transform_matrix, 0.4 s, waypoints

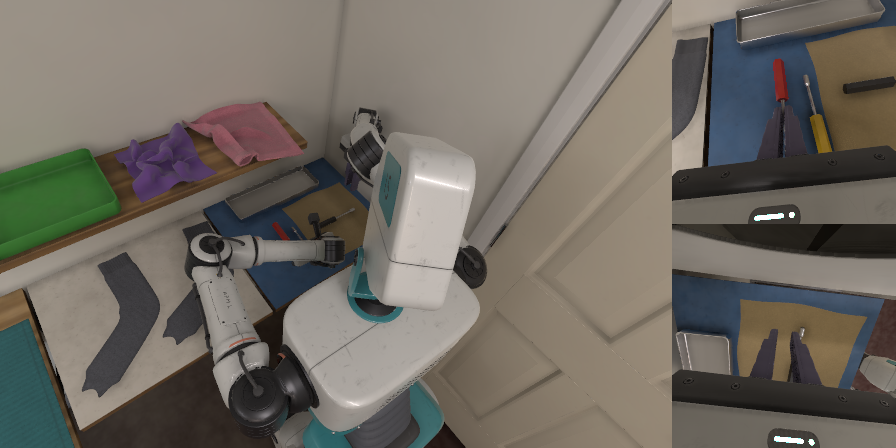R 542 -367 96, 0 2 -100, -100 -1 0, 21. L 457 -87 38, 66 0 -75, -1 -100 -1, 5. Base. Camera -114 309 1020, 45 -44 -77, -58 -80 12
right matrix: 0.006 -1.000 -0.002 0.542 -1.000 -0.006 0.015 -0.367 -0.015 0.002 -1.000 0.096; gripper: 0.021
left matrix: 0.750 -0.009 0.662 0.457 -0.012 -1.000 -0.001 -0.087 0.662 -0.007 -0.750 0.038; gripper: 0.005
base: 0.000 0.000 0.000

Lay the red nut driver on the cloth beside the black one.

right matrix: 0.006 -1.000 -0.001 0.542 -1.000 -0.006 0.016 -0.367 -0.016 0.001 -1.000 0.096
left matrix: 0.721 -0.461 0.517 0.461 -0.381 -0.887 -0.260 -0.150 0.579 -0.009 -0.816 0.066; gripper: 0.000
